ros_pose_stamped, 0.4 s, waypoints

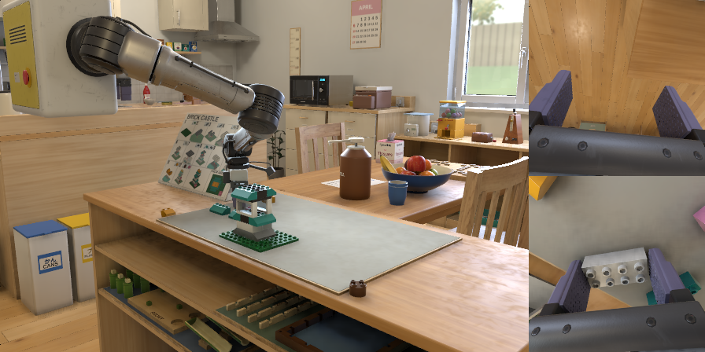R 485 -82 28, 0 0 -100, -54 -84 0, 68. L 372 525 334, 0 0 -100, 0 -100 0, 94. Base. Camera -397 -1330 413, 61 77 -20, 78 -62 -1
right_pose: {position: {x: 0.4855, y: -0.0815, z: 0.0278}, orientation: {x: 0.959, y: -0.283, z: -0.001, w: 0.001}}
right_gripper: {position: 0.0678}
left_pose: {position: {x: 0.3722, y: 0.5254, z: 0.3336}, orientation: {x: -1.000, y: 0.000, z: 0.000, w: 0.000}}
left_gripper: {position: 0.0940}
base: {forward: 0.0000, left: 0.0000, turn_left: 0.000}

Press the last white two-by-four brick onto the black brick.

right_pose: {position: {x: 0.4858, y: -0.0814, z: 0.0326}, orientation: {x: 0.960, y: -0.281, z: 0.000, w: -0.002}}
right_gripper: {position: 0.0504}
left_pose: {position: {x: 0.3723, y: 0.5253, z: 0.3336}, orientation: {x: -1.000, y: 0.000, z: 0.000, w: 0.000}}
base: {forward: 0.0000, left: 0.0005, turn_left: 0.000}
